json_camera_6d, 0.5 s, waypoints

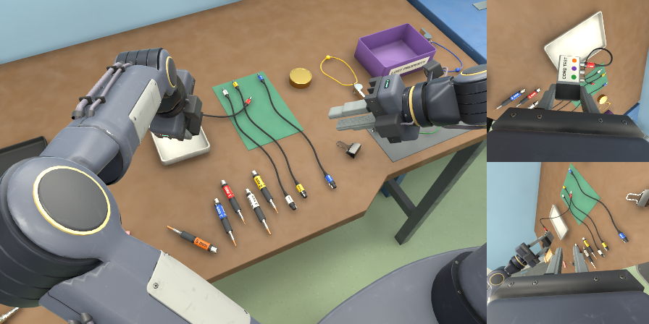R 170 -76 740, -75 8 66, 56 60 57, 21. L -105 -78 801, 14 19 97, 17 -97 17, 45. Camera 761, 2 -57 -82
{"right": {"position": [0.170, -0.076, 0.740], "rotation": [0.349, -0.798, 0.492, 0.564, 0.598, 0.569], "gripper": 0.021}, "left": {"position": [-0.105, -0.078, 0.801], "rotation": [-0.976, -0.140, 0.167, 0.168, -0.971, 0.169], "gripper": 0.045}}

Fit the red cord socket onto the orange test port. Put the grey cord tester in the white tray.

{"right": {"position": [0.170, -0.076, 0.740], "rotation": [0.348, -0.798, 0.492, 0.564, 0.598, 0.569], "gripper": 0.021}, "left": {"position": [-0.123, -0.087, 0.845], "rotation": [-0.795, -0.596, -0.112, 0.559, -0.791, 0.248], "gripper": 0.035}}
